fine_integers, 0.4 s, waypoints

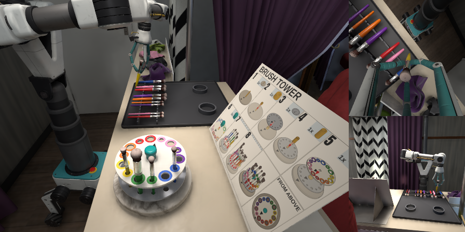R 397 162 109, -19 -2 -98, -47 88 7, 15, tips 0 -13 199, 14 8 199, -10 6 199. Base. Camera 636 -796 466, -5 83 -56, 100 6 0
39728,16178,10910,7191,-28620,-362,1466,0,-1276,19874,1416,827,19897,-1028,625,19897,0,0,0

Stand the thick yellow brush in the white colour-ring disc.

42168,16486,14679,7193,-28622,-363,0,0,-155,19461,-123,-87,19276,466,-216,19284,3,1,2
